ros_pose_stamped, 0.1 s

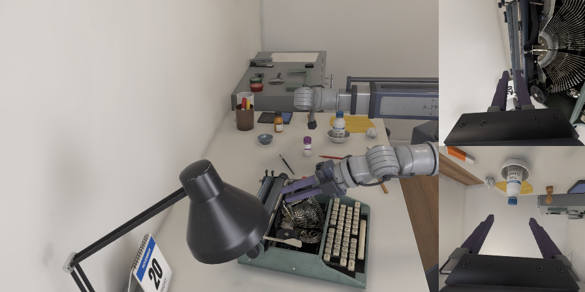R 155 -576 175, -85 -31 -42, 35 -94 0, 80. L 628 -254 158, 55 -68 -49, -31 38 -87, 15. Camera 1157 388 727, -42 -78 -45, -86 51 -8
right_pose: {position: {x: 0.1554, y: -0.5760, z: 0.1747}, orientation: {x: 0.830, y: 0.147, z: -0.529, w: 0.095}}
right_gripper: {position: 0.0800}
left_pose: {position: {x: 0.6276, y: -0.2540, z: 0.1581}, orientation: {x: -0.288, y: 0.814, z: -0.474, w: 0.169}}
left_gripper: {position: 0.0148}

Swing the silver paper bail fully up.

right_pose: {position: {x: 0.1570, y: -0.5754, z: 0.1784}, orientation: {x: 0.826, y: 0.147, z: -0.536, w: 0.095}}
left_pose: {position: {x: 0.6273, y: -0.2541, z: 0.1582}, orientation: {x: -0.288, y: 0.814, z: -0.476, w: 0.169}}
